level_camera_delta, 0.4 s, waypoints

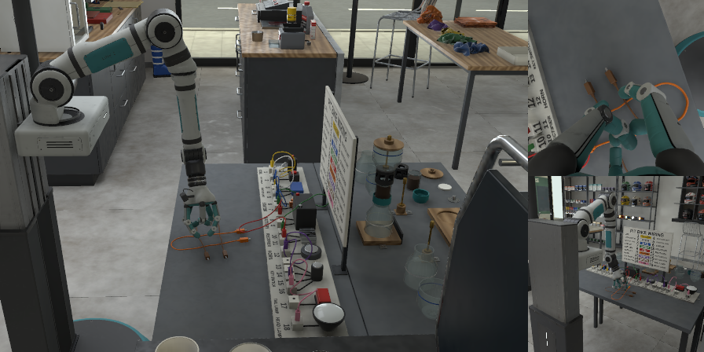R -175 961 1558, 14 87 -48, -25 50 83, 39, tips 0 28 99, 19 -6 147, 16 21 108, -16 21 108, -19 -6 147. Base. Camera 1022, 1 44 90, 100 -2 0

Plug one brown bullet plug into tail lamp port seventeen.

R511540462501501500499t500500500i500500500m500500500r500500501l500500500 B500500500
